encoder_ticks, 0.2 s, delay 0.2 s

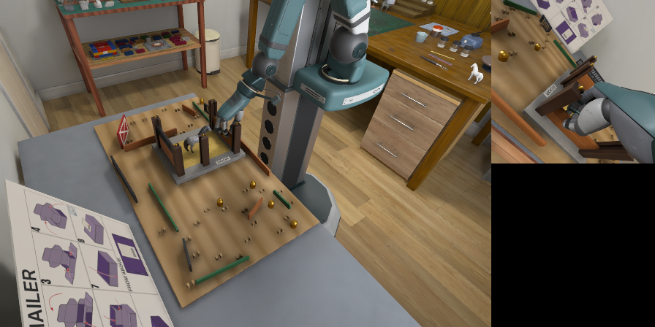R joints 100 21 143 -22 -13, -2 -398 75, -13 0 -99, 0 -100 0, 2, tips 15 38 124, 24 55 125, 7 55 125. Torso joints 608. Base. Camera 608 -787 653, -56 43 -70, 56 82 6
3184,2286,3677,1803,1903,2,15,38,124,24,55,125,7,55,125,608,0,0,2048

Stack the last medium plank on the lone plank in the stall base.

3185,2285,3678,1803,1903,12,15,33,124,23,60,126,8,60,125,608,0,0,2048
